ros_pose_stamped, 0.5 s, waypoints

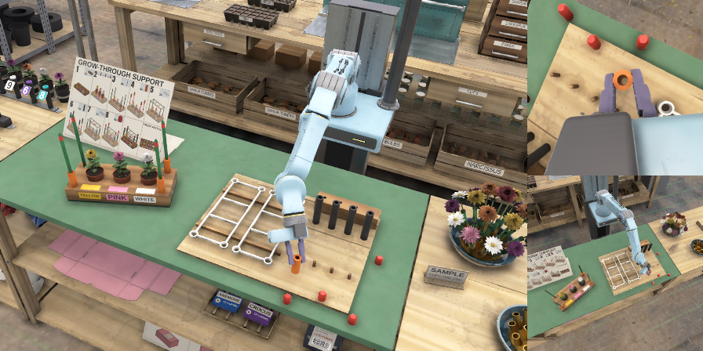R 839 131 81, 58 44 -69, 61 -79 0, 21. Base. Camera 1701 329 1064, -73 -27 -63, -39 92 5
pose: {position: {x: 0.8391, y: 0.1315, z: 0.0809}, orientation: {x: -0.870, y: -0.296, z: -0.374, w: 0.127}}
gripper: {position: 0.0209}
base: {forward: 0.0000, left: 0.0000, turn_left: 0.000}

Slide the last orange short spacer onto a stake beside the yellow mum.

pose: {position: {x: 0.7955, y: -0.0295, z: 0.1909}, orientation: {x: -0.883, y: -0.246, z: -0.384, w: 0.110}}
gripper: {position: 0.0000}
base: {forward: 0.0001, left: -0.0001, turn_left: 0.000}
